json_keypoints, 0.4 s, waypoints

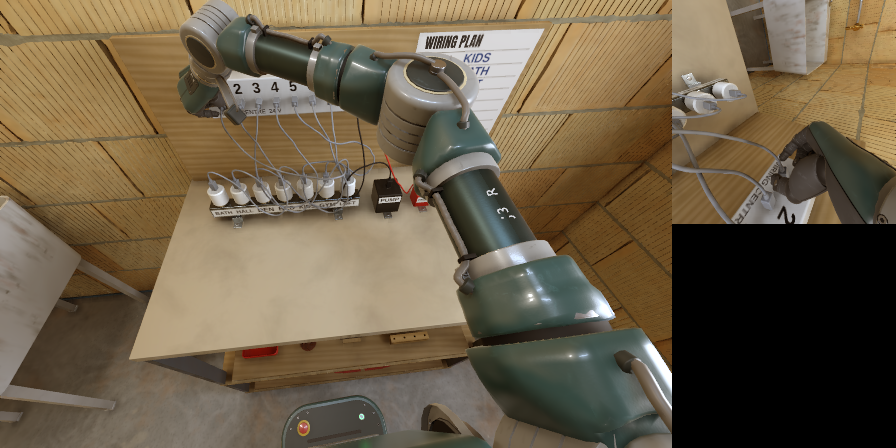R 721 162 282, 70 -17 -69, -2 97 -25, 10, tips 15 29 124, 15 65 126, 6 43 74, -10 40 66, -21 39 59. Base. Head -9 52. Camera 129 -12 582, 60 -9 -79, -15 -99 0
{"arm": {"points": [636.2, 181.5, 364.6, 721.0, 147.0, 285.5, 720.3, 176.4, 277.8], "thumb": [15.4, 28.8, 124.1], "index": [15.5, 65.1, 125.5], "middle": [6.1, 43.3, 73.9], "ring": [-9.8, 40.1, 65.8], "little": [-21.4, 39.3, 59.1]}, "base": [0.0, 0.0, 0.000], "head": [-0.152, 0.910]}

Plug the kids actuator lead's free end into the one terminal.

{"arm": {"points": [636.2, 181.6, 364.5, 721.0, 151.7, 284.3, 720.5, 171.9, 279.0], "thumb": [14.5, 34.6, 124.1], "index": [15.6, 56.0, 125.6], "middle": [6.0, 43.4, 74.2], "ring": [-9.9, 40.0, 65.4], "little": [-21.2, 39.3, 58.5]}, "base": [0.2, 0.0, 0.000], "head": [-0.153, 0.909]}
